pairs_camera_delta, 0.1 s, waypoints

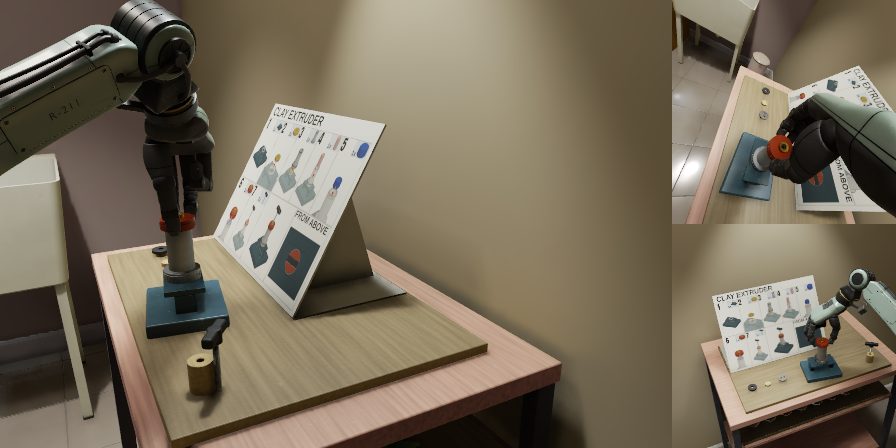R -223 -11 779, 1 96 28, -8 -28 96, 39, tips 19 26 149, 31 84 150, 7 84 151, -14 49 72. Camera 376, -1 -96 -29

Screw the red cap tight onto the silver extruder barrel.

position x=+0 y=-9 z=+2 rotation rx=+0.4 ry=+0.3 rz=-0.2 grip=-14 thumb thumb_x=+3 thumb_y=+34 thumb_z=-10 index index_x=-2 index_y=-18 index_z=-5 middle middle_x=+0 middle_y=-19 middle_z=-7 ring ring_x=+0 ring_y=+1 ring_z=-3
